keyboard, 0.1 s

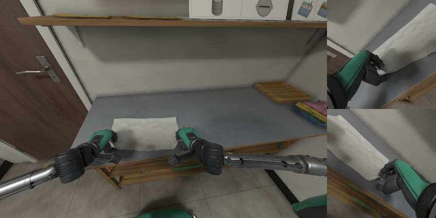R 89 459 267, -7 97 23, -23 -24 94, 25, tips 15 27 125, 21 67 125, 4 67 126, -13 67 121, -27 69 109. L -219 460 255, -2 97 23, 1 23 -97, 25, tips 15 -26 125, 21 -67 125, 4 -67 125, -13 -68 122, -28 -70 110. Base. Head -9 34. Camera 1281, 1 68 73, 100 -2 0

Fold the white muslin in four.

R> d1 r1 s2 k3 l1 L> r1 s4 k2
